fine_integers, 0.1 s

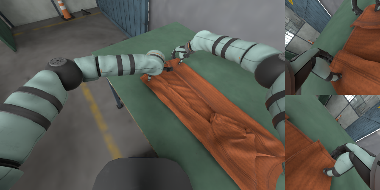R 725 -209 14, 1 0 -100, 86 50 1, 39, tips 12 13 104, 18 64 105, 4 64 105. L 599 -27 14, 0 0 -100, -96 -28 0, 39, tips 12 -13 104, 18 -64 106, 4 -64 105. Base. Head 0 45. Camera 186 0 469, 53 0 -85, 0 -100 0
72520,-20926,1432,15631,27214,96,3856,1248,1286,10387,1790,6360,10481,368,6445,10509,59858,-2691,1414,-25162,18775,-32,3887,1240,-1278,10445,1772,-6415,10556,353,-6434,10511,0,0,0,6,7857

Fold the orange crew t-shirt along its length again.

72504,-20981,1007,15626,27219,139,3836,1347,1646,10436,1788,6114,10480,370,6300,10507,59842,-2683,922,-25135,18749,-24,3798,1290,-1688,10393,1772,-6065,10506,355,-6288,10509,-5,-6,2,9,7842
